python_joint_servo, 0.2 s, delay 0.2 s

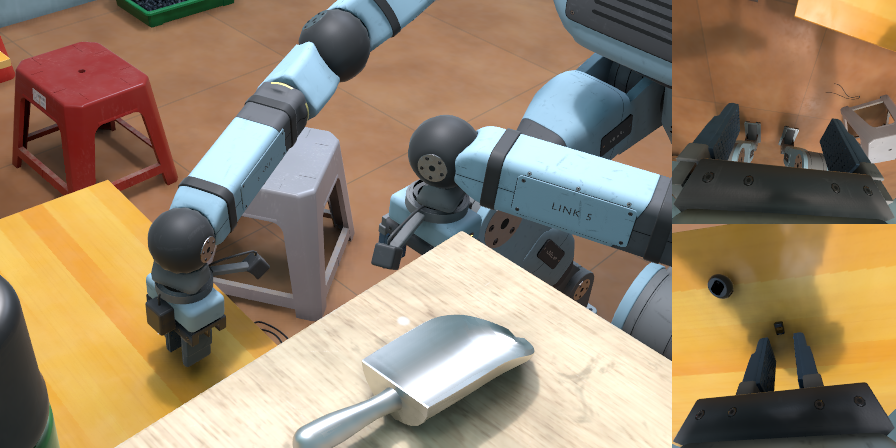R joints 59 9 -57 37 -129 80 -158, 782 -199 23, 0 0 -100, 0 100 0, 24. L joints 72 16 -84 88 72 -90 71, 590 13 176, 0 0 -100, 0 -100 0, 94. Torso joints 17. Camera 1239 481 861, -57 -54 -62, -72 69 6
right.servo_j([1.029, 0.154, -0.994, 0.640, -2.259, 1.402, -2.754])
right.gripper.move(0.024)
left.servo_j([1.249, 0.285, -1.467, 1.532, 1.262, -1.570, 1.232])
left.gripper.move(0.094)
torso.move(0.017)

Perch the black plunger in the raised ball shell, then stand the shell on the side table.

right.servo_j([1.026, 0.153, -0.996, 0.637, -2.259, 1.396, -2.763])
left.servo_j([1.249, 0.284, -1.466, 1.531, 1.262, -1.570, 1.231])
